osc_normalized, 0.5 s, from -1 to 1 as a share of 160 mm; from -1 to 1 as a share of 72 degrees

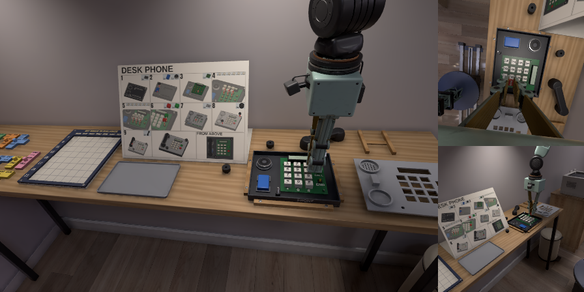R 378 -578 88, 2 0 -100, -1 -100 0, 14. Camera 480 -83 520, 21 -77 -61, -98 -18 -11

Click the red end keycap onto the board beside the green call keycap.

[-0.083, -0.002, -0.088, -0.002, 0.000, 0.003, 1.00]
